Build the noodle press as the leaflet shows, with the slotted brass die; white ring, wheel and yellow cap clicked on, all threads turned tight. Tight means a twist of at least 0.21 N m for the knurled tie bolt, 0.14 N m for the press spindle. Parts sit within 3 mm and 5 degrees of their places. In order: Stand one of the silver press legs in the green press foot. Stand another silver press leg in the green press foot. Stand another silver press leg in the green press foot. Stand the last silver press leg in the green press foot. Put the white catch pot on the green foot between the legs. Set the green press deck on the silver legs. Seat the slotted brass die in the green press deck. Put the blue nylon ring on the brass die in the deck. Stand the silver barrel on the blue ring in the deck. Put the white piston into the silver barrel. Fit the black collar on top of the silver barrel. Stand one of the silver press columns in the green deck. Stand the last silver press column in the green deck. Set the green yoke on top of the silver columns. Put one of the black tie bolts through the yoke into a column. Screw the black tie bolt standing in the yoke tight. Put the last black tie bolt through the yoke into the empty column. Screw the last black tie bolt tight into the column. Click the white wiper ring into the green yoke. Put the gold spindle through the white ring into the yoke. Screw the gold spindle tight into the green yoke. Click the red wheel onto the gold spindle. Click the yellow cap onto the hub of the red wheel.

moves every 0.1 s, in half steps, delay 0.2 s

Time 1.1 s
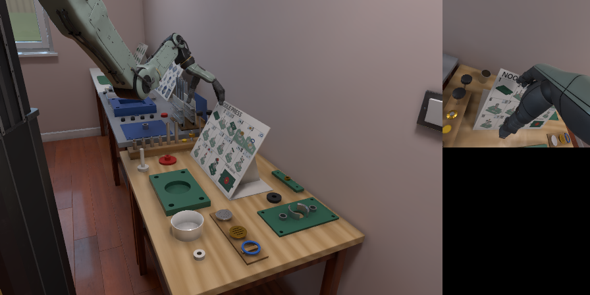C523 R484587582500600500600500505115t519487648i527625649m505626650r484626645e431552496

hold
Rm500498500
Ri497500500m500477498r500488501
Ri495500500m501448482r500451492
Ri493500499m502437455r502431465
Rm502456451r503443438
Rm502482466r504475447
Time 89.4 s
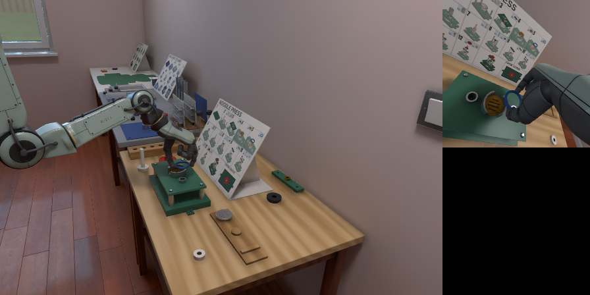C523 R466621501501600500598499522030t519523649i519590650m508554576r487552567e375578432

R495524509
R500514502
hold
hold
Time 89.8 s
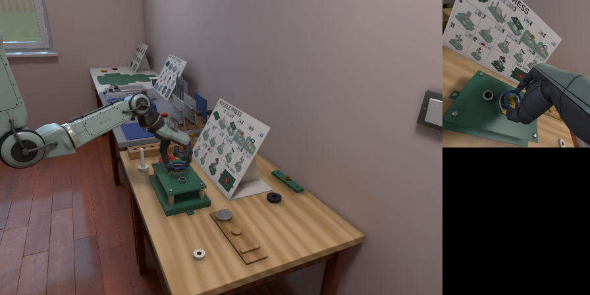C523 R464626504500600500597500524030t519523649i519590650m508554576r487552567e374578432

R500500500
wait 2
R498502498
R496506499
R494508501502500500500
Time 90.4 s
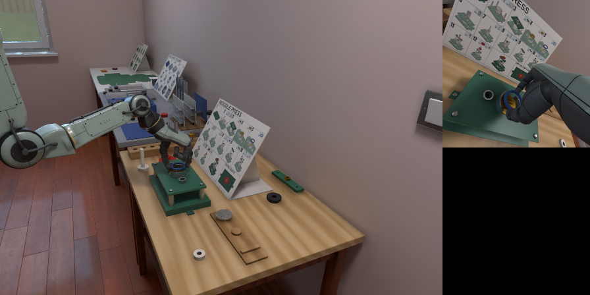C523 R463626504500600501597500524030t519523649i519590650m508554576r487552567e374578431

R496510501
R498512498
R500512498
R500510500
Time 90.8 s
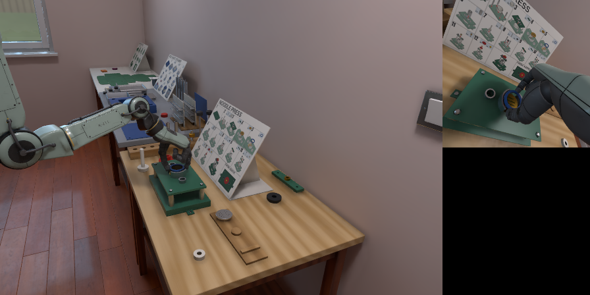C523 R463628504500600501597499524030t519523649i519590650m508554576r487552567e373578431

R500510500
R500512500
R500512500
R500508500
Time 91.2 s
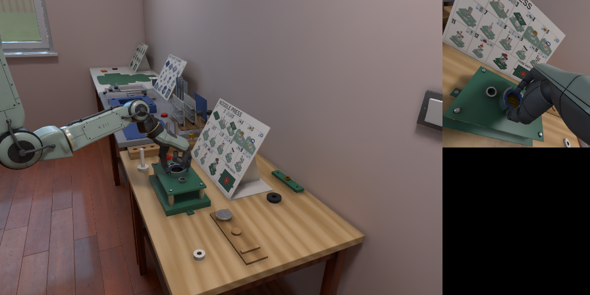C523 R463631504500600501597499524030t519523649i519590650m508554576r487552567e373578431

R500504500
hold
hold
Rt500506499i501494499
Rt500501500i500499500
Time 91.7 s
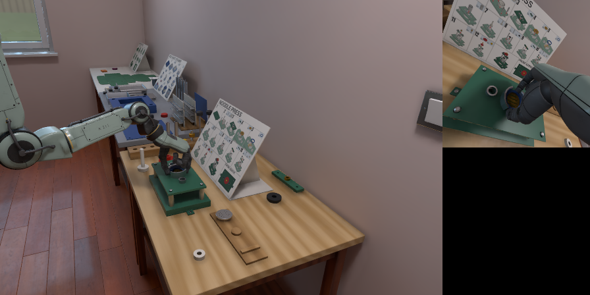C523 R463632504500600501597499524030t519523649i519591650m508554576r487552567e373578431

R500500500t500499500i500501500
R500496500
R500484500t500499500i500501500
R503468496498502498500t500499500
R511448480494506499500t500496500i500504500
R519434463492508499500t500493500i500507500m500499506r500498505
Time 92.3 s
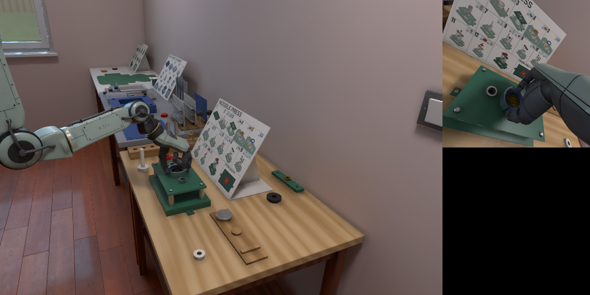C523 R463629504501600501597499524033t519521649i519592650m508554576r487552567e373578431

R526430450490510499500t500492500i500507500m500498509r500498506
R531430443488512498500m500498509r500499506
R532430441488512498500m500500507r500499506
R532430441488512500500r500499506
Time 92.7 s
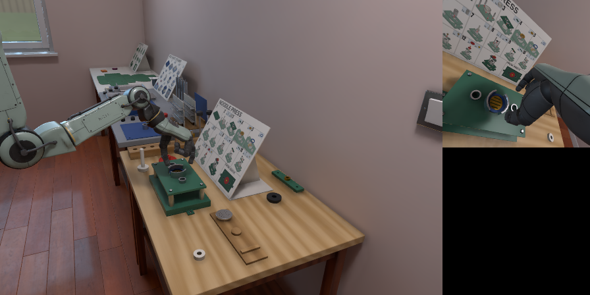C523 R467615494502600495598499517043t519514649i519599650m508552583r487550572e375578432

R532430439488512500500m500501503r500499505
R534432439488512500500
R533436443488510500500i500499500
R529440448488510500500
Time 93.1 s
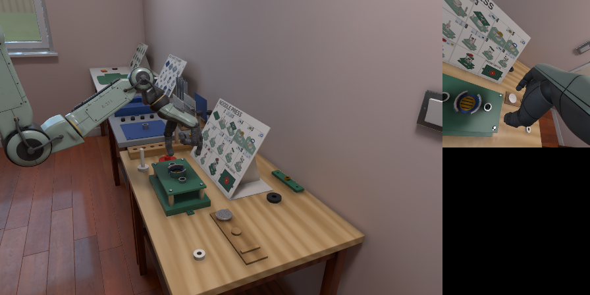C523 R474600481502599487600499509045t519512649i519600650m508553589r487549579e381577435

R521454461490508501500
R515468474494504501500
R508484487496502501500
hold
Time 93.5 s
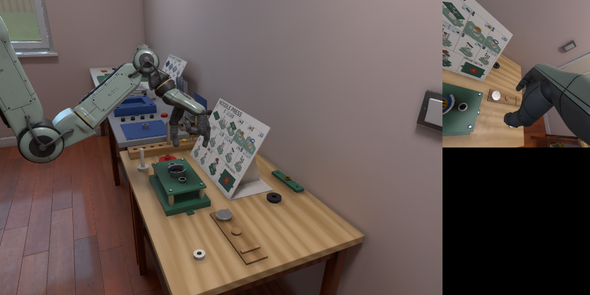C523 R479588471501598481600500502045t519512649i519599650m508553589r487549580e387576438

hold
R500500500
hold
B504500504
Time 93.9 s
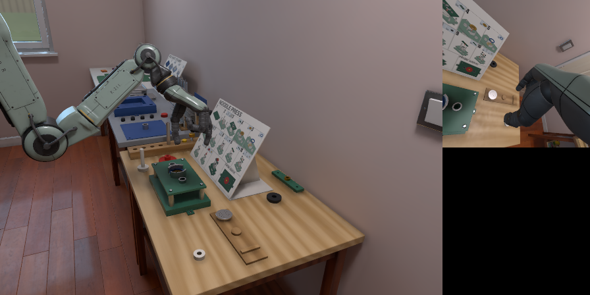C523 R480587469500598479600500502045t519512649i519599650m508553589r487549580e388576438

B512500512
B521500521
R503504506 B529501529
B536501537
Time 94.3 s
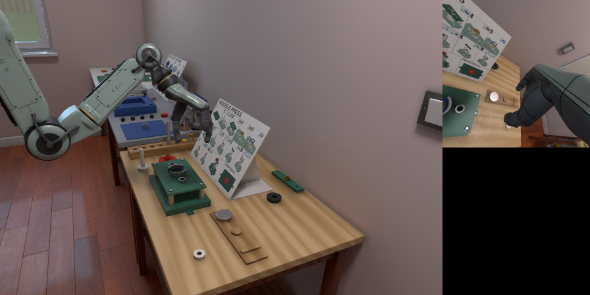C523 R481587476501598480600500505045t519512649i519599650m508553589r487549580e391576442

R501502504 B543501542
R500500502 B549502549
B554503556
R501502504 B557503558
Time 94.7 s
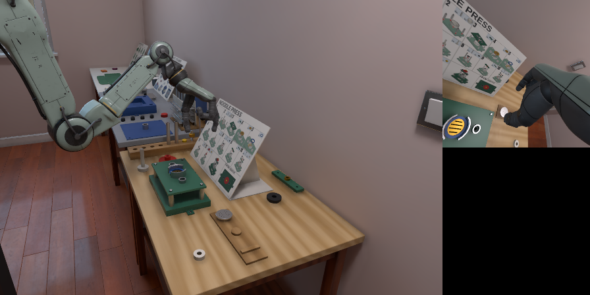C523 R486587505504598480598500519045t519512649i519599650m508553589r487549580e401576459

B560503560
R498500502 B561503562
B561504563
B559504562
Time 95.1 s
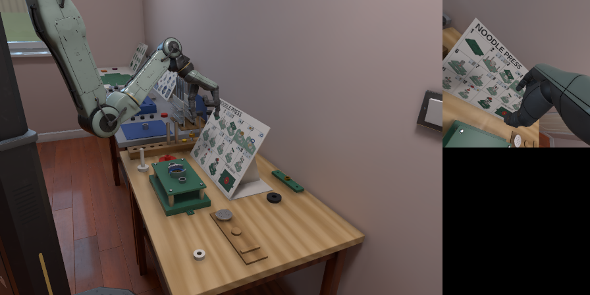C523 R486587547508598481593500536045t519512649i519599650m508553589r487549580e411576485

B557503558
B553503553
B548503550
B543502544
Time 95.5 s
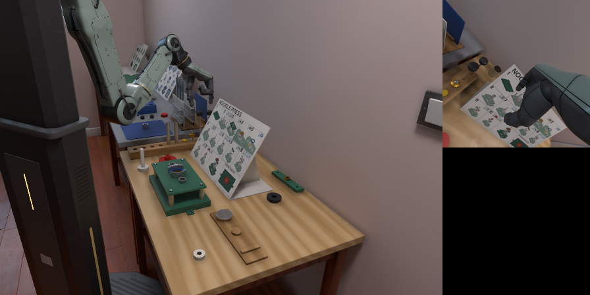C523 R479587586511598482585500553045t519512649i519599650m508553589r487549580e416576511

R499498496 B536502535
B529501529
B520501520
B512501512
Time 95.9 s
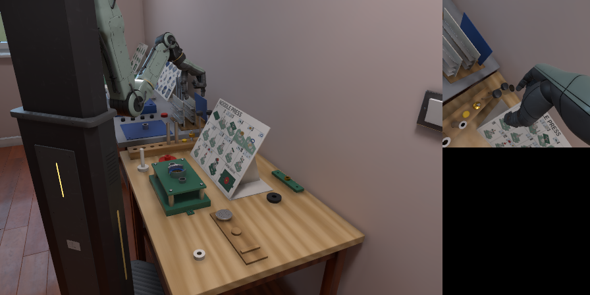C523 R470587610513598483578500563045t519512649i519599650m508553589r487549580e417576529

R501498494
hold
hold
hold
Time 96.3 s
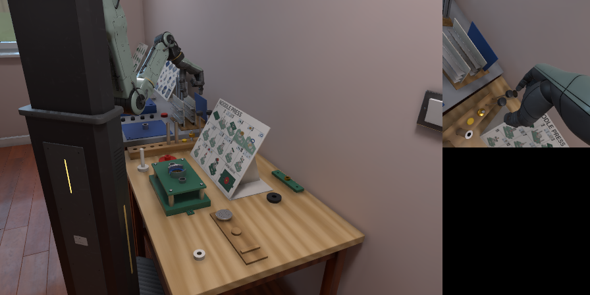C523 R469587614513598484577500564045t519512649i519599650m508553589r487549580e417576532

hold
hold
hold
hold
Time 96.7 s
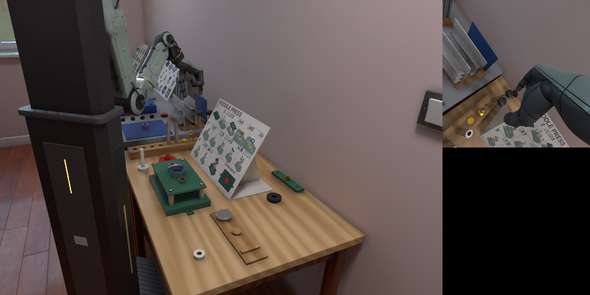C523 R469587614513598484577500564045t519512649i519599650m508553589r487549580e417576532

R518510502498502498500 B500500500
R541522505497504496500
R563534506496506497500
R582542507493508495500
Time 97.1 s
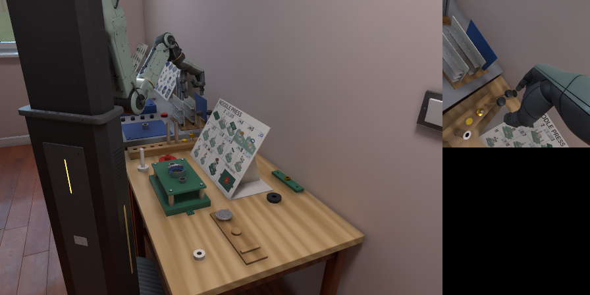C523 R473590614514597483578500563045t519512649i519599650m508553589r487549580e417576532

R592548508493508493500
R596550509493508493500
R596550509493510493500
R596550509493510493500
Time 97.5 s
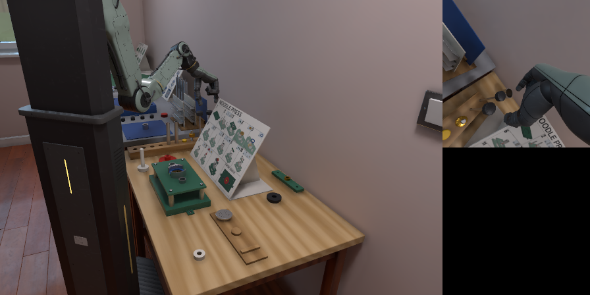C523 R492600616516596476581501558045t519512649i519599650m508553589r487549580e423574537

R594552510493508491500
R592556508493508491500
R577564506495510493500
R561572506495508493500
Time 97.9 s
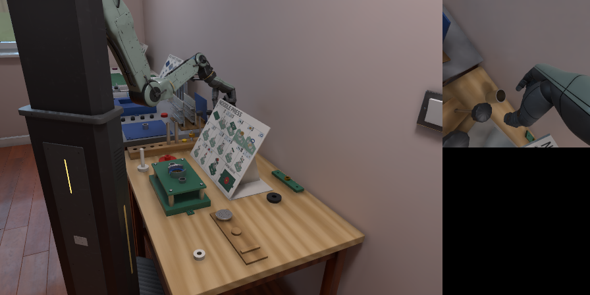C523 R513612617518593468586501552045t519512649i519599650m508553589r487549580e432570545

R539574505495506493500
R519568504497504494500
R504546501
R500522500
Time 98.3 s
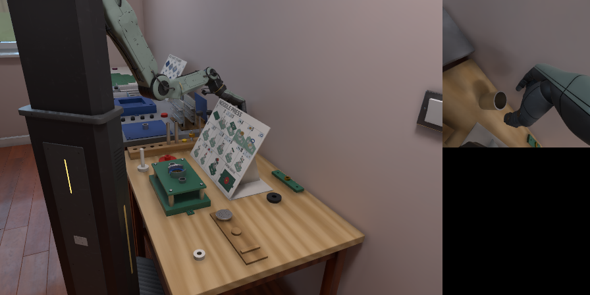C523 R523627617519591462589501546045t519512649i519599650m508553589r487549580e438566551

R498506500
R498502500500500500500
hold
hold
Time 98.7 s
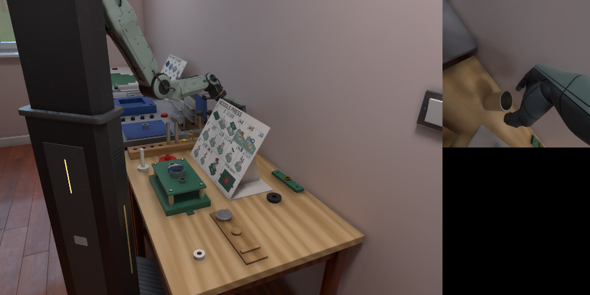C523 R523630617519591463589500546045t519512649i519599650m508553589r487549580e438566551

R501516504
R499532504
R499538504
R498536502
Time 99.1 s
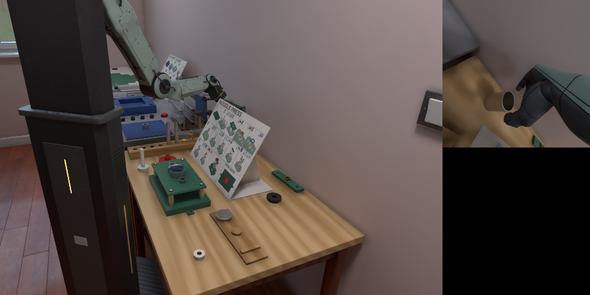C523 R523633618519591463589500547045t519512649i519599650m508553589r487549580e438565552

R500522500
hold
hold
hold
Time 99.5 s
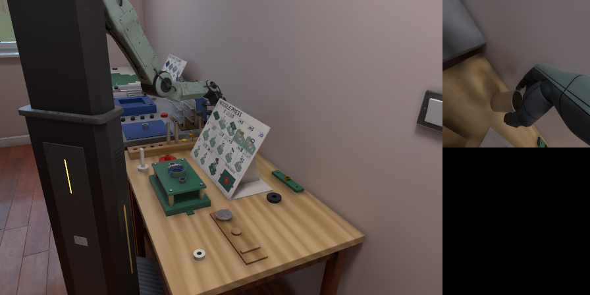C523 R523639618519591463589500546045t519512649i519599650m508553589r487549580e439564554

Rt500502500
Rt500505500i500496500
hold
Rt500505500i500496500
Rt500504500i500495500
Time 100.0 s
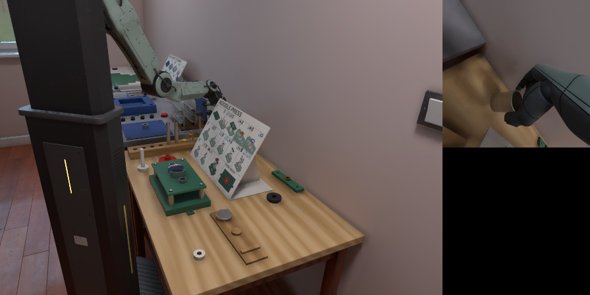C523 R523639618519591463589500547040t519516649i519596650m508553589r487549580e439564553

Rt500504500i500494500
Rt500504500i500494500
Rt500504500i500493500
Rt501502499i501495499
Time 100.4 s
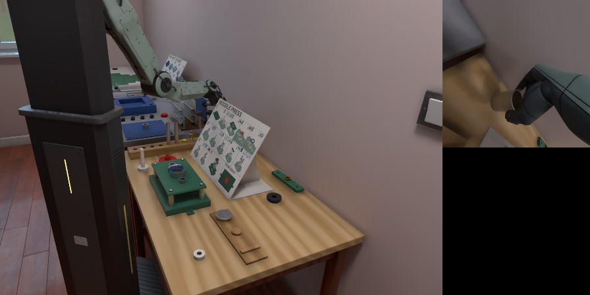C523 R523639618519591463589500547033t519520649i519590651m508553589r487549580e439564553

Rt501508499i502490498m500500498r500500498
Rt501514498i502486497m500500496r500500496
Rt501517498i502485497
R498496500i502485497m500500496r500500497
R500480500m500500496r500500497
R500458500m500500496r500500497
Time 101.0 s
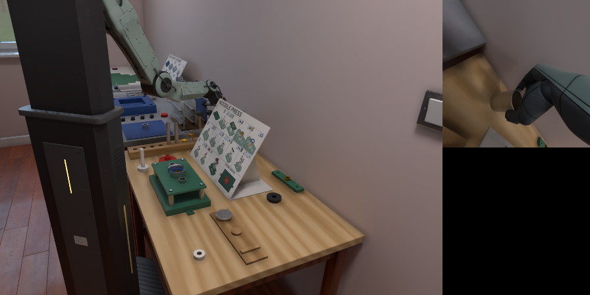C523 R523639618519591463589500547031t520520649i520588650m508553585r487549576e439564553

R498430500500502498500m500500496r500500497
R496410501500504500500m500500496r500501497
R494398501500504500500
R490394499498504500500m500501497r500501497
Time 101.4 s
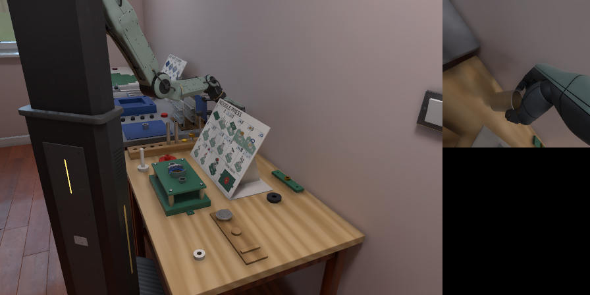C523 R523627618520591463589499546031t520520649i520588650m508553580r487549572e437566551

R480394499498504500500
R472396500498504500500
R457404498498506502500m500500499r500501498
R443414496
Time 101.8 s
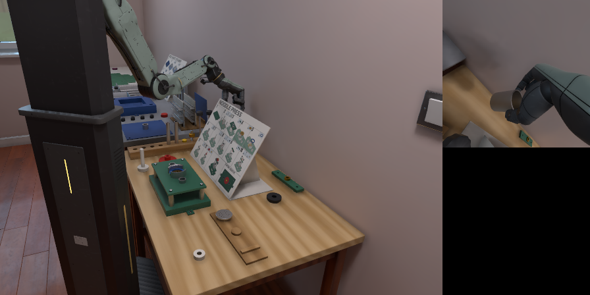C523 R519604618519591463590499544032t520520649i520588650m508554576r487550569e436566552

R423440494498504500500
R406464492498506500500
R401482483
R401492469496504503500
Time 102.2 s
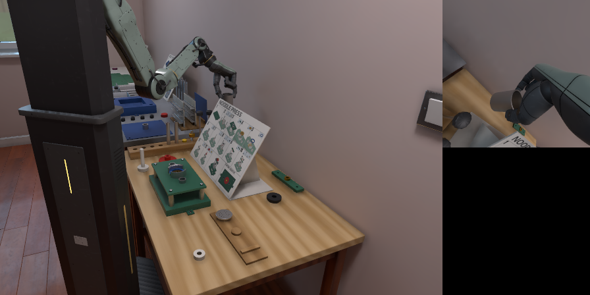C523 R505589617518591463591499541032t520520649i520588650m508554576r487551567e430568552

R412498447496506503500
R426498429498506500500
R444500413498506502500
R462502400
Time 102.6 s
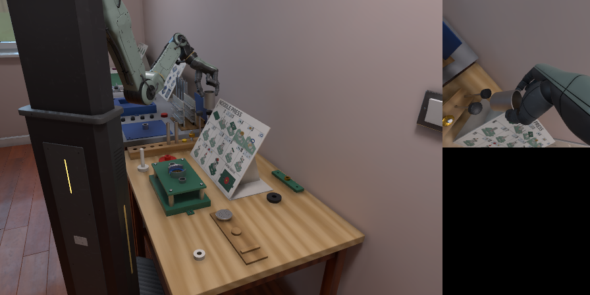C523 R484587608517591462593499538032t520520649i520588650m508554576r487551567e420573541

R474510397498504502500
R481522402498506500500
R485542417
R488558439498504500500
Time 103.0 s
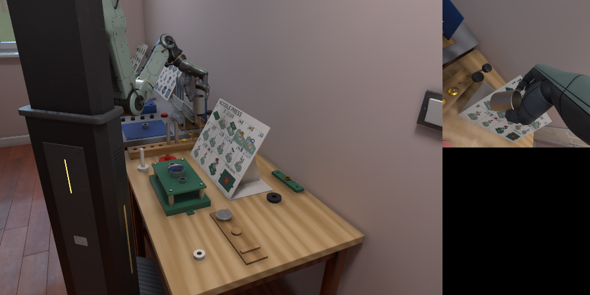C523 R476588587515591462594499535032t520520649i520588650m508554576r487551567e414578522

R493556465
R498544486498504500500
R500526498
hold
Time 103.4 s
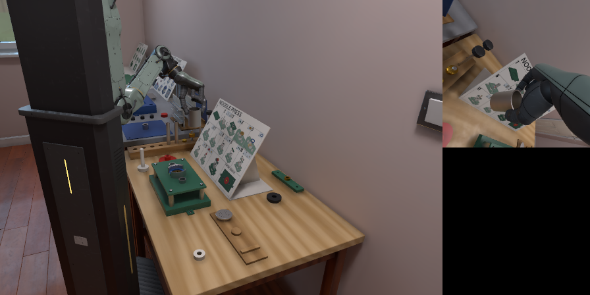C523 R474599576514591461595500533032t520520649i520588650m508554576r487551567e409579511

hold
hold
hold
hold
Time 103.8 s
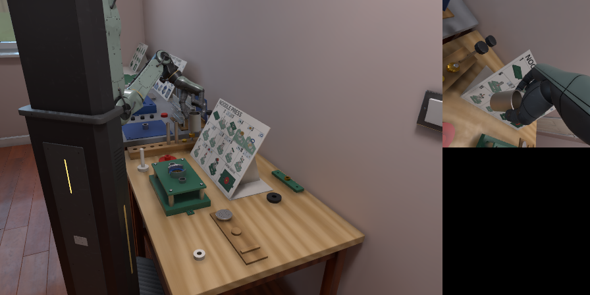C523 R474602576513591460595500532032t520520649i520588650m508554576r487551567e409579510

B494500499
B485500496
B474500494
B464500492
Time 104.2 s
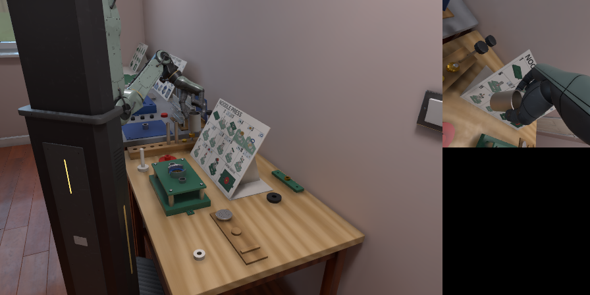C523 R474602574513591460595500531032t520520649i520588650m508554576r487551567e409579508

B456500491
B450500488
B446501487
B443501486
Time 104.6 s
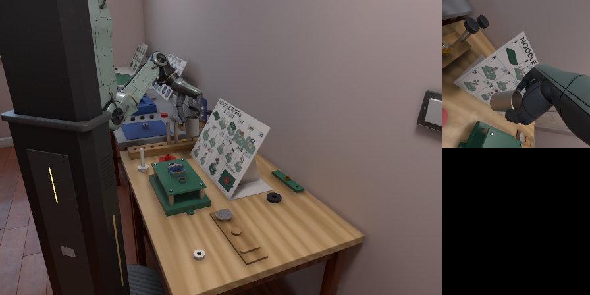C523 R472602555512591459596500529032t520520649i520588650m508554576r487551567e404579489

B443501487
B444501487
B448500488
B454500490
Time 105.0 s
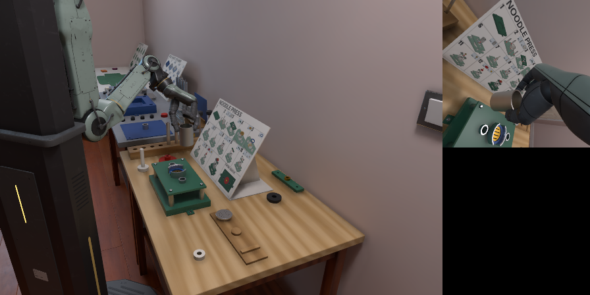C523 R468601528510591459597500524032t520520649i520588650m508554576r487551567e397579465

B462500490
B471500492
B482500495
B492500498
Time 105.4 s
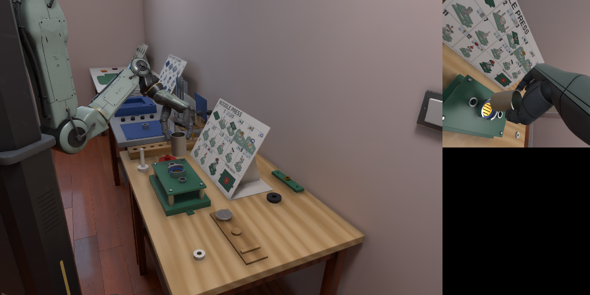C523 R464601508509591459598500522032t520520649i520588650m508554576r487551567e392579449

hold
hold
hold
hold
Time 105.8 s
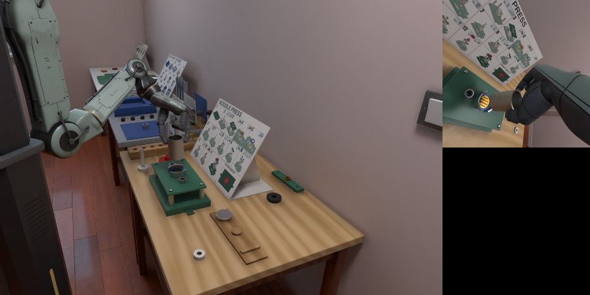C523 R463602505509591459598500521032t520520649i520588650m508554576r487551567e391579447

hold
hold
hold
R501514504
